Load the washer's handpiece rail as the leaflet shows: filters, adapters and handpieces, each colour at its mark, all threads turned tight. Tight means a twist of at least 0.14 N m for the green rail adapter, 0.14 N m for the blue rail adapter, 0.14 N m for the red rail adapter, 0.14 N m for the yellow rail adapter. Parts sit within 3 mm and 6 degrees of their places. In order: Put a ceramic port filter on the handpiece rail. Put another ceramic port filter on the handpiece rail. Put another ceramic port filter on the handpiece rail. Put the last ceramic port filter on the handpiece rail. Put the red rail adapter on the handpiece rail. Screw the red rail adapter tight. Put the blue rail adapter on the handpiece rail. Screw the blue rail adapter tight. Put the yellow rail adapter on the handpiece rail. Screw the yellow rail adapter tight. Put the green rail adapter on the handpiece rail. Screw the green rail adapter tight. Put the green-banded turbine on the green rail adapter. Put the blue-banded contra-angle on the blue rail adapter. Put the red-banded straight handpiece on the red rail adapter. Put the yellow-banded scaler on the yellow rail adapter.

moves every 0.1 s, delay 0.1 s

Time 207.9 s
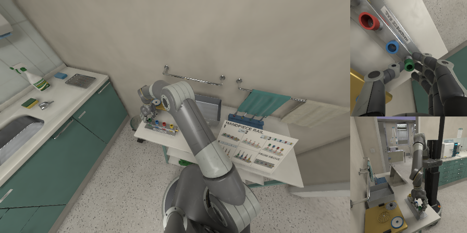C555 R448703383492600497406491466022t500478676i530516677m500524678r470519677e501576320

R500500497500552500500
R500500498500553500500
R500500498500553500500e477495479
R499500498500552500500
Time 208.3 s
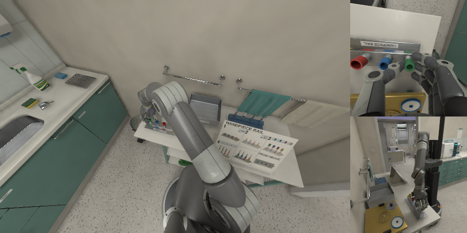C555 R448703382492600504411491544022t500479675i530516677m500524678r470519677e493573313

R499500498501553500500
R499500498501553500500
R499500498500552500500
R499500499500553500500
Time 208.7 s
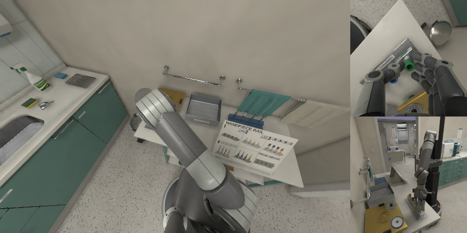C555 R448703382497600509471490595022t500479675i530516677m500525678r470519677e483575304

R499500500500554499500
R499500500500555499500e474521482
R499500500500555500500
R499500501501556500500
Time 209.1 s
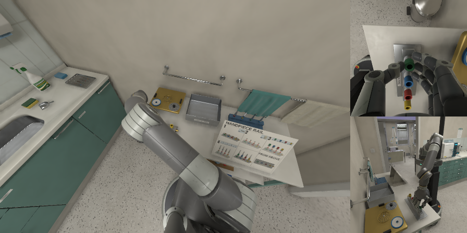C555 R447704382504600508542491590022t500479675i530516677m500525678r470519677e475581298

R500500501500556500500i500499500m500490497r500499500
R500500501500555500500
R501500501500557500500
R501500501500558500500e493525500
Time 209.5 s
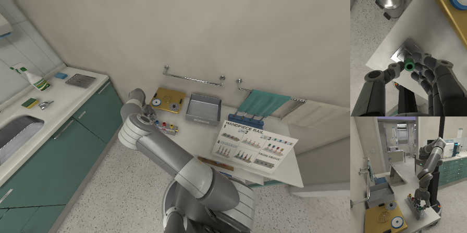C555 R447704382509600503596490528022t500479675i530516677m500524678r470518677e468591296

R501500501500558500500
R501500501500546500500
R501500500500523500500
R501500499500506500500
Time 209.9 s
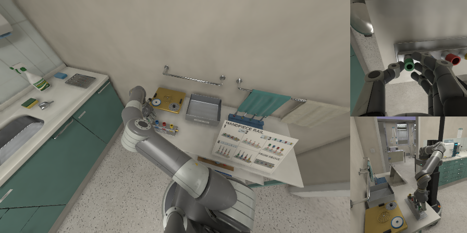C555 R446704383509600496588490454022t500478676i530515677m500524678r470518677e466600297

R501500499
hold
R501498499t500504499m500495499
R502496499t500501500m500499500
R502493498500488500500t500499500i500502500m500501500r500502500
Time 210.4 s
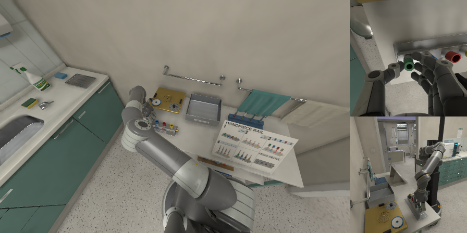C555 R447703383509600496588490453024t500477676i530515677m500524678r470518677e466600296

R501490498500465500500t500498500i500503500m500503500r500503500
R501491498500448500500t500497499i500505500m500504500r500505500
R501495499500442500500m500502500
R501498499500442500500i500505501m500499500r500503501
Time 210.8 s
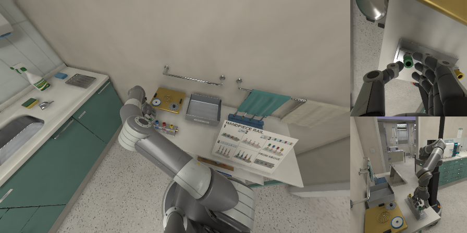C555 R447700383509600502598490520030t500474676i530520677m500527679r470522677e468591295

R501499499500444500500i500505501r500503501e508479500
R501500499500445500500t500499500
R501500499500445500500i500503501
R501499499500445499500
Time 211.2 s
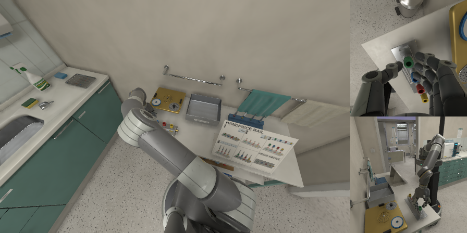C555 R447700382505600508549490587029t500473676i530524678m500525678r470524678e473581297

R502499499500445499500
R501499499499445500500
R501499501499446500500
R502500501500447500500
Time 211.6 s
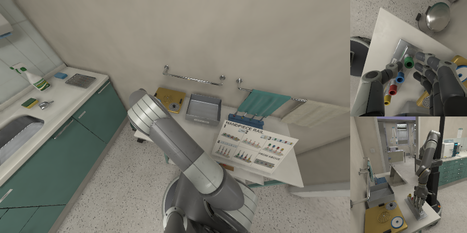C555 R447700382498600509468491594029t500473676i530525678m500525678r470525678e483573303

R502500501500448501500e523492518
R501499501499448500500
R501499501499448500500
R501500501499448500500
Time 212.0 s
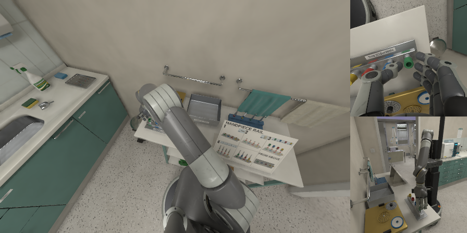C555 R447700382493600505414491551029t500473676i530525678m500525678r470525678e491571309

R501500501500448500500
R500500501500447500500
R500500501499447500500
R500500501499448500500
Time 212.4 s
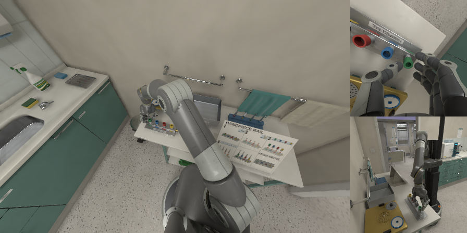C555 R448700383492600497407491463029t500473676i530525678m500525678r470525678e502574320

R500501501500448500500e508513512
R499502501500447500500
R499504500499447500500
R499505501500448500500
